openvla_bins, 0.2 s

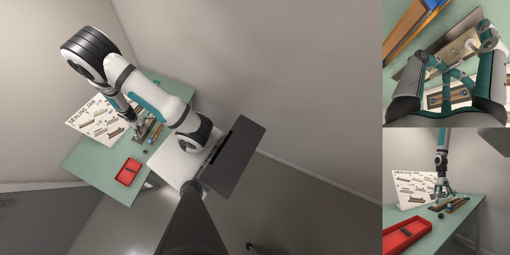R -363 -2 934, 0 36 93, -90 -41 16, 9, tips 0 -12 131, 89 -29 145, 7 11 132, -7 10 132, -96 -31 142. Base. Camera 927, 0 -36 -93

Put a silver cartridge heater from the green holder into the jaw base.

128 131 137 128 128 128 0 128 128 128 128 128 128 128 128 128 128 128 128 128 128 128 128 128 128
